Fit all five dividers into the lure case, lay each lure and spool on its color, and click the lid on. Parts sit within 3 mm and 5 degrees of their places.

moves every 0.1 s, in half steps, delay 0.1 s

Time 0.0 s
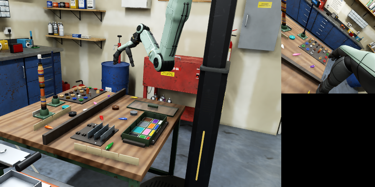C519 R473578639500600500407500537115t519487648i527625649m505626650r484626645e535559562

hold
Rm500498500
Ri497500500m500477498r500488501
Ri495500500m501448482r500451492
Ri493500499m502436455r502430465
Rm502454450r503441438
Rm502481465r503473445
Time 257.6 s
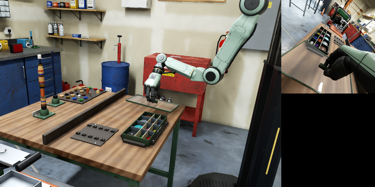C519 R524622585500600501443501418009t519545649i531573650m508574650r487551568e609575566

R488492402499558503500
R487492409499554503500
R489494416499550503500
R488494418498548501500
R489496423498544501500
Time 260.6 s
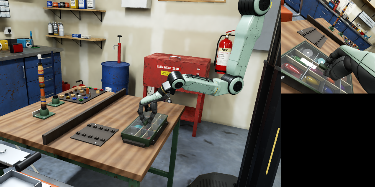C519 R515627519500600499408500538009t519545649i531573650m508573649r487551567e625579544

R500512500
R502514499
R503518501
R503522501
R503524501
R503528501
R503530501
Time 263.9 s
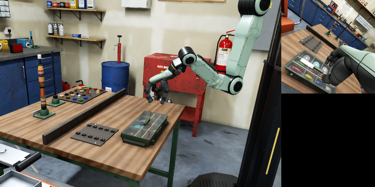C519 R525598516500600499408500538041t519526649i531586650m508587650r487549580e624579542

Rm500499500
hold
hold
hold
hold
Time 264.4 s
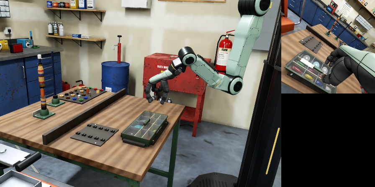C519 R525598516500600499408500538040t519526649i531586650m508586650r487549580e624579542

done
